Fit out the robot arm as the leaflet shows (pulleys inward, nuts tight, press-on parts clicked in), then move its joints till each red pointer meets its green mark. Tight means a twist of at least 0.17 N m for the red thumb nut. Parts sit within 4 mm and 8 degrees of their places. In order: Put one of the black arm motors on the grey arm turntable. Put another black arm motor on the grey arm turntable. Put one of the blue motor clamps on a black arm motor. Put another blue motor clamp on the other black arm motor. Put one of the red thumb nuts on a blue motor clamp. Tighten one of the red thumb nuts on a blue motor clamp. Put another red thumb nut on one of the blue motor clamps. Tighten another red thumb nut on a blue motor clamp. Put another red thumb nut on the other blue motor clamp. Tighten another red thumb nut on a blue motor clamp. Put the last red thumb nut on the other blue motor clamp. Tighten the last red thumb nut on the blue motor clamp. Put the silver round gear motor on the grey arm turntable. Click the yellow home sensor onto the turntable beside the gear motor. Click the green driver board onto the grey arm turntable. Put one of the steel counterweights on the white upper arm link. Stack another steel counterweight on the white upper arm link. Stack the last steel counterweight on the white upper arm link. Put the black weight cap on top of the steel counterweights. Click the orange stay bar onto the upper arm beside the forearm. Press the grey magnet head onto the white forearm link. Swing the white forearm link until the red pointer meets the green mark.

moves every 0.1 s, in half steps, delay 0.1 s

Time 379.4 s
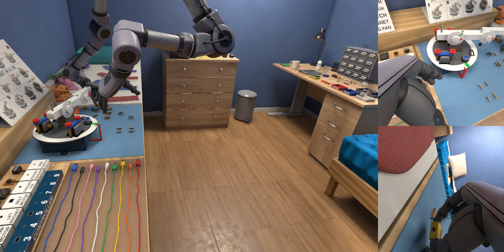C527 R377629566528571436596484524012t512526624i522562626m505544566r488541558l473539553e384530586 L443571441523581555594468509096t515512623i526395624m505394625r484394622l460398603e525523458

R492480508502448510500t503514497i499485495m500501498r500501499
R491492508503436512500t503516496r500501499l500501499
R490498507504432514500
R491498504503432516500
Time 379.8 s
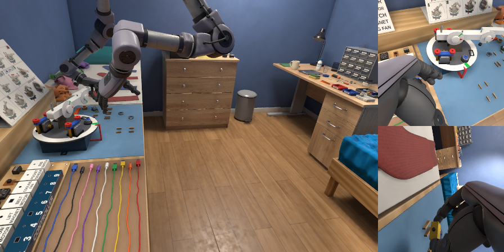C527 R376624569543575450582490557013t512526624i522562626m505545563r488542556l472540551e389530588 L443571441523581554594468509096t515512623i526395624m505394625r484394622l460398603e525523458

R490498502501432517500
R490496502498430516500
R490496502496430515500
R490494502496430515500
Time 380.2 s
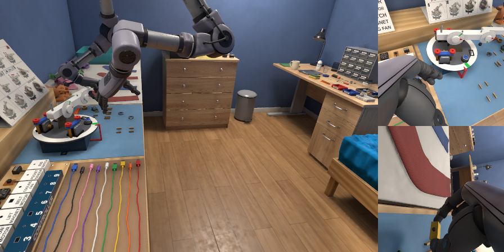C527 R374624571553581476544498590013t512526624i522562626m505545562r488543556l472540551e399534580 L443571441523581554594468509096t515512623i526395624m505394625r484394622l460398603e525523458

R489494500494430516500
R491494500491432515500
R492492501490432513500
R492492501488430512500
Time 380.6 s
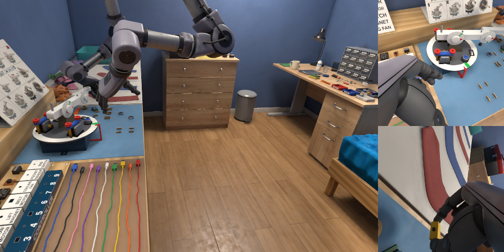C527 R371623572551586499493506600013t512526624i522562626m505545562r488543556l472540551e412535576 L443571441523581554594468509096t515512623i526395624m505394625r484394622l460398603e525523458

R490492502485430511500
R490490502484430509500
R490488502483430505500
R493490503482432504500
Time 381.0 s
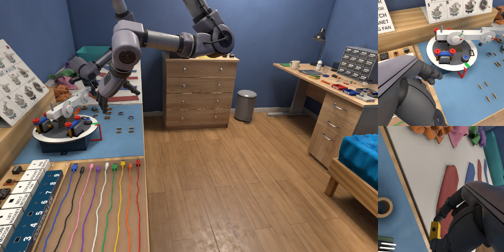C527 R368620573540590514443513581013t512526624i522562626m505545562r488543556l472540551e425530579 L443571441523581554594468509096t515512623i526395624m505394625r484394622l460398603e525523458

R489488505482430504500
R490488507483430501500
R490486507481430497500
R490486507481432495500
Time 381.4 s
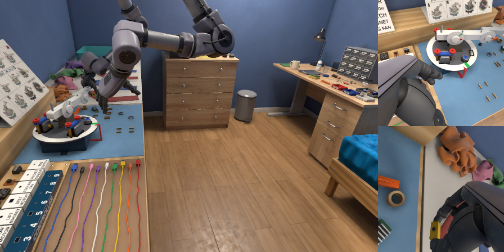C527 R366618574531593520413519546013t512526624i522562626m505545562r488543556l472540551e432522589 L443571441523581555594468509096t515512623i526395624m505394625r484394622l460398603e525523458

R490486507482430493500
R488486507483430492500
R488484507484432489500
R489484509485432487500
